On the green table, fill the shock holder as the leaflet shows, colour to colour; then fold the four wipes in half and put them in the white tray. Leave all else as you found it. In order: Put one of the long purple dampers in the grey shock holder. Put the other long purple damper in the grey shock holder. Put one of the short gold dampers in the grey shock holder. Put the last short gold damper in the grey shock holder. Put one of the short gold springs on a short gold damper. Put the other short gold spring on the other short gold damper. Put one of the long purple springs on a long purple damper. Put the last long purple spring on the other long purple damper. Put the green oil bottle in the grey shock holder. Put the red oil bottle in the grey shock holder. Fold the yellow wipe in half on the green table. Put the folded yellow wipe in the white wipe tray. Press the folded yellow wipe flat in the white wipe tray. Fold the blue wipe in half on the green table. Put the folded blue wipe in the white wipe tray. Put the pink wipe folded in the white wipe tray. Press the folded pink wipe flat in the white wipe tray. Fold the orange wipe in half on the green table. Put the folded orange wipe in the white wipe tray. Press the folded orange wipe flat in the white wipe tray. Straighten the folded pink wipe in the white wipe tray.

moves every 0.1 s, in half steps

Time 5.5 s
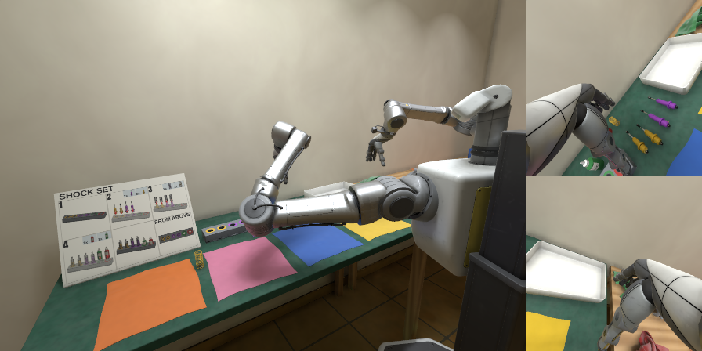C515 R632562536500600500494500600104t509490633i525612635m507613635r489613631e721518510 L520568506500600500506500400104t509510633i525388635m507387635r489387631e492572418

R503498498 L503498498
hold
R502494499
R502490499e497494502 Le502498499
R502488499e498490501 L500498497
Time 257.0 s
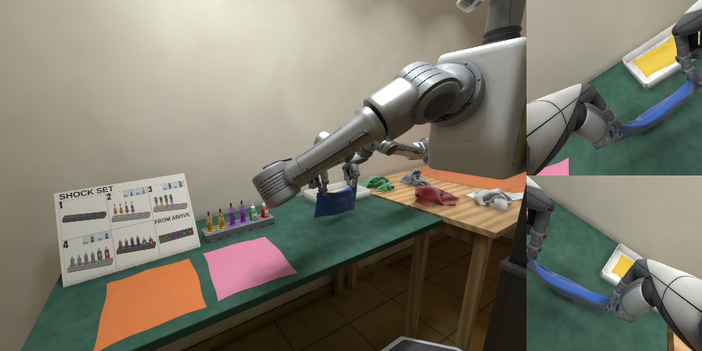C515 R596582510501598479455519587000t517543633i519556634m507548568r489547560e691548520 L557582489516598487544481412000t516464635i519449634m507452568r489453560e507544403

R546500529t502525489 L546500529497500500500t504468487
R546498529t502525489e553484508 L547498527t504468487
R546500529t502525489e555482507 L544498527t504468487
R546500529t502525489 L544498527t504468487
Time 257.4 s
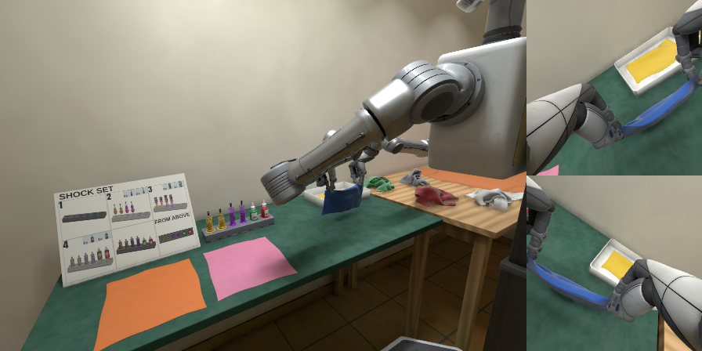C515 R606582516501598479455519587000t517543633i519556634m507548568r489547560e703545521 L567582496517598486544480413000t516464635i519449634m507452568r489453560e512547415

R544498527497500500500t502525489 L546498529t504468487
R544498527t502525489 L544500527t504468487
R543500528t502525489e547492493 L543498528t504468487
R542498531t502525489e545496490 L542500531t504468487
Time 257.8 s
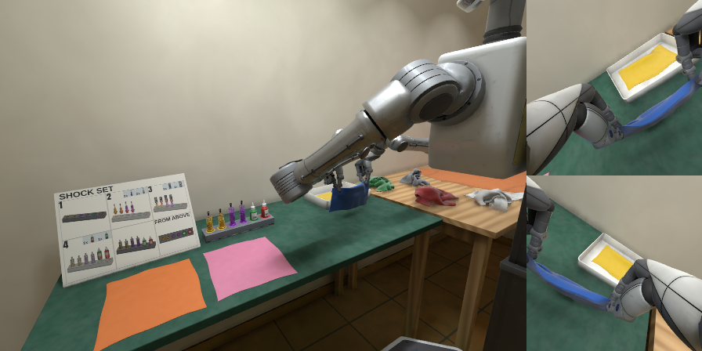C515 R616582523501597478455520587000t517543633i519556634m507548568r489547560e714543521 L577582502517598486545480413000t516464635i519449634m507452568r489453560e519550425

R542500531t502525489e544490493 L542500531t504468487
R541500532t502525489e542482497 L541500532t504468487
R536500536t502525489e538480497 L536500536t504468487
R531502539t502525489e532480499 L531500539t504468487
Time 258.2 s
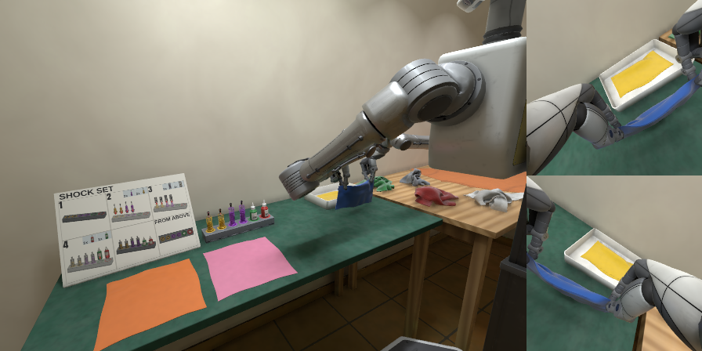C515 R625582530501597478455521587000t517543633i519556634m507548568r489547560e724539519 L585583510516598485545480413000t516464635i519449634m507452568r489453560e526551435

R523504542t502525489 L525504541t504468487
R519506546t502525489 L517506544t504468487
R510508547t502525489 L509508546t504468487
R501510546t502525489 L501510546t504468487
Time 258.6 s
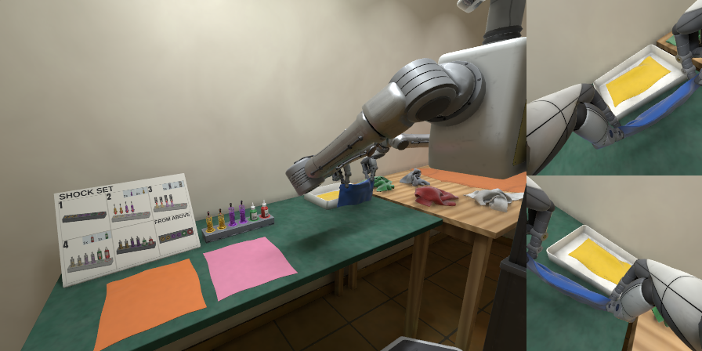C515 R629584541501597477455521587000t517543633i519556634m507548568r489547560e728536519 L590584520516598485544479413000t516464635i519449634m507452568r489453560e532550442

R493512545t502525489 L491514546t504468487e510486525
R487514544t502525489 L486516545500500497500t504468487
R483516545500500500500t502525489 L483516545499500498500t504468487
R482518543499500498500t502525489 L482518543499500498500t504469487
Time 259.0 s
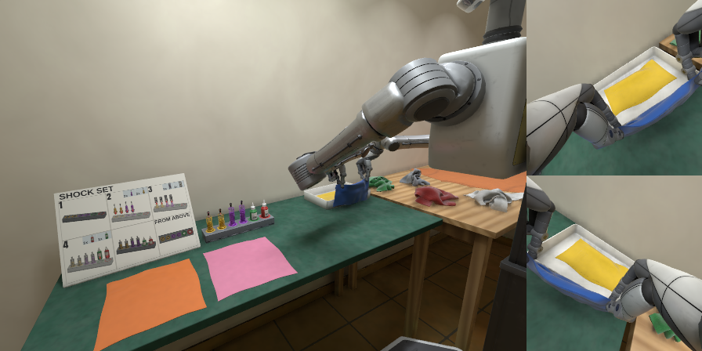C515 R627588551502597477455521587000t517543633i519556634m507548568r489547560e725536521 L588588531517597484544478413000t516464635i519449634m507452568r489453560e535547447

R482520540499500498500t502525489 L481518541499500498500t504469487
R481520541499502498500t502525489 L479520540t504468487
R479520540t502525489 L478522538499498498500t504468487
R478520538500500500500t502525489 L478522538t504468487
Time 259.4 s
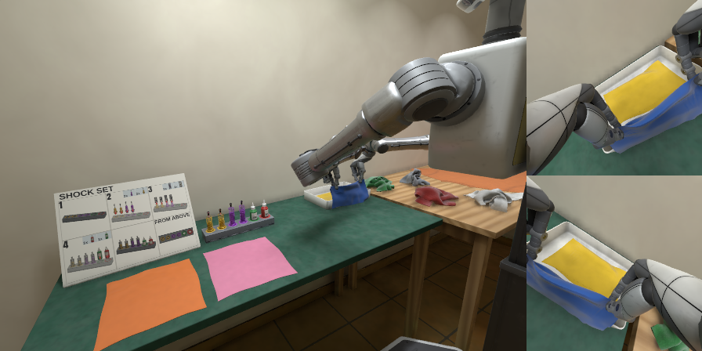C515 R623593561503597475456524587000t517543633i519556634m507548568r489547560e718537523 L583593541519597482544475414000t516464635i519449634m507452568r489453560e538546451

R478522538500500500500t502525489 L478522538t504469487
R480524537499500498500t502525489 L478524538500500500500t504469487
R477524537t502525489e458498511 L479526535t504468487
R480526537t502525489 L479526535t504468487
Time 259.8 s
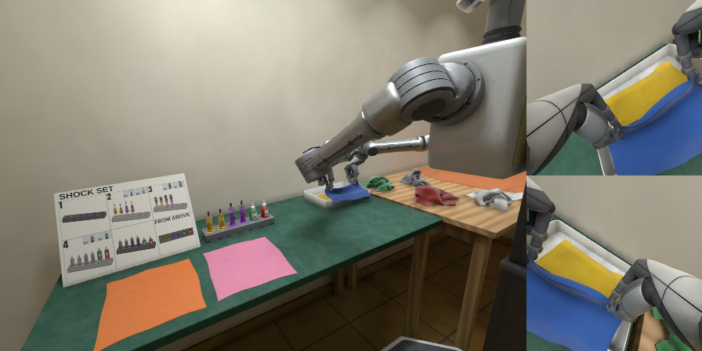C515 R618599570504596473456526586000t517543633i519556634m507548568r489547560e710537525 L579599550519596481544474414000t516464635i519449634m507452568r489453560e542544456

R480526534t502525489 L480526534502500499500t504468487
R481524531t502525489 L481526531t504469487
R483522527t502525489 L483524527t504469487
R486522525500500500500t502525489 L486522525t504468487
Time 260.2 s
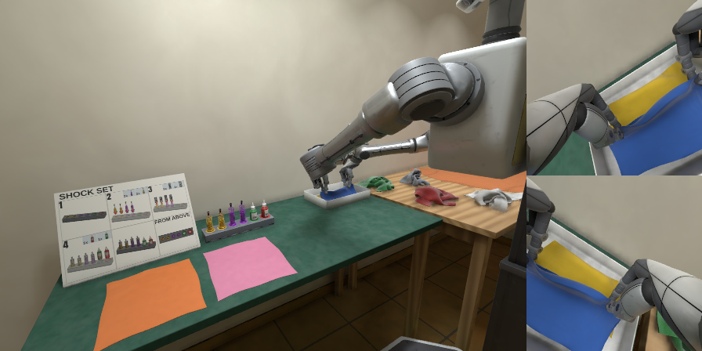C515 R614605578504596473456526586000t517543633i519556634m507548568r489547560e702538526 L575605557520596480544474414000t516464635i519449634m507452568r489453560e547543460

R488520521t502525489 L485520521t504468487
R489518518t502525489 L489518518t504468487
R490514517t502525489 L489516515t504469487
R489512513t502525489 L491512511t504469487
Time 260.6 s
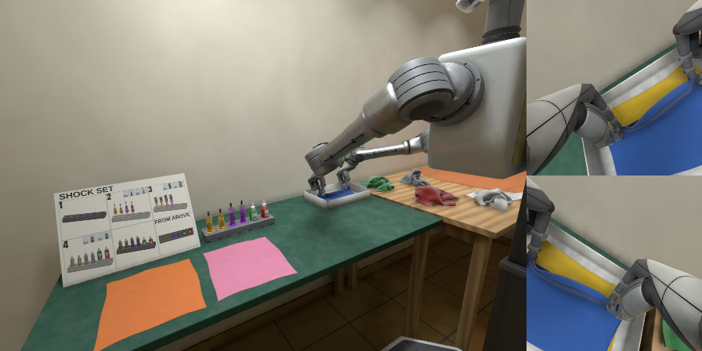C515 R612610583504596472456526586000t517543633i519556634m507548568r489547560e695539526 L573610562520596481544474414000t516464635i519449634m507452568r489453560e552541463

R494510509t502525489 L493510508t504468487
R495508506t502525489 L496508505t504468487
R497504502t502525489 L497504502t504468487
Rt502525489 Lt504469487
